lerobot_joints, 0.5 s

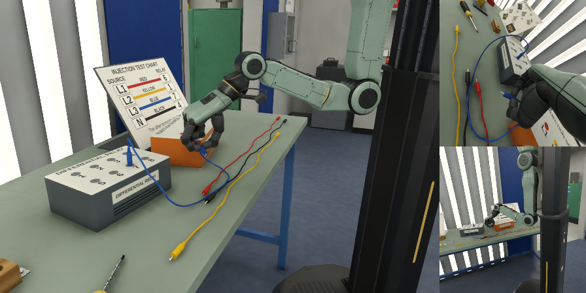R joints -6 -7 119 2 -70 -15, 537 63 84, 11 -11 -99, 95 31 8, 0, tips 21 44 127, 26 67 130, 8 54 76, -14 51 67. Torso joints 754. Base. Camera 584 905 400, -11 -93 -34, -99 12 0
{"j1.pos": -5.7, "j2.pos": -6.6, "j3.pos": 118.7, "j4.pos": 1.9, "j5.pos": -70.1, "j6.pos": -14.7, "grip.pos": 0, "thumb_x.pos": 21.2, "thumb_y.pos": 43.9, "thumb_z.pos": 127.1, "index_x.pos": 25.5, "index_y.pos": 66.8, "index_z.pos": 130.0, "middle_x.pos": 8.2, "middle_y.pos": 54.4, "middle_z.pos": 75.8, "ring_x.pos": -13.5, "ring_y.pos": 51.3, "ring_z.pos": 67.1, "t1.pos": 754.5, "forward.pos": 0.0, "left.pos": 0.0, "turn_left.pos": 0.0}

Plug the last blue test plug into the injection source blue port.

{"j1.pos": -0.3, "j2.pos": -10.0, "j3.pos": 126.3, "j4.pos": -14.5, "j5.pos": -62.5, "j6.pos": -30.4, "grip.pos": 0, "thumb_x.pos": 25.1, "thumb_y.pos": 63.6, "thumb_z.pos": 115.9, "index_x.pos": 28.7, "index_y.pos": 47.3, "index_z.pos": 116.8, "middle_x.pos": 8.2, "middle_y.pos": 54.5, "middle_z.pos": 75.8, "ring_x.pos": -13.5, "ring_y.pos": 50.9, "ring_z.pos": 67.9, "t1.pos": 754.5, "forward.pos": 0.0, "left.pos": 0.0, "turn_left.pos": 0.0}
